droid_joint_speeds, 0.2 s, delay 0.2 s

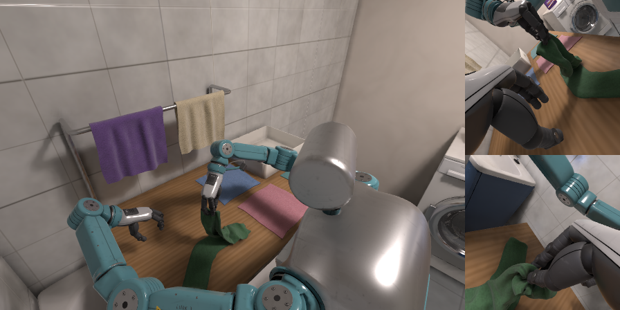R joints 98 13 -66 84 109 -76 -38, 477 65 179, -4 13 -99, -30 94 13, 0, tips 16 35 125, 21 50 126, 3 51 127. L joints 89 35 -47 53 111 -103 -77, 591 238 142, -4 -23 -97, 17 96 -24, 46, tips 15 -16 124, 21 -77 125, 4 -77 125. Torso joints 186. Base. Camera 30 456 762, 57 -64 -51, -75 -66 -1

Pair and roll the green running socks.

[-0.08, -0.17, -0.09, -0.07, -0.12, 0.08, -0.07, 1.00, 0.000, 0.000, 0.000, 0.000, 0.000, 0.000, 0.000, 0.000, 0.000, 0.00, 0.00, 0.00, 0.00, 0.00, 0.00, 0.00, 0.51, 0.000, 0.000, 0.000, 0.000, 0.000, 0.000, 0.000, 0.000, 0.000, 0.000, 0.000, 0.000, 0.00]
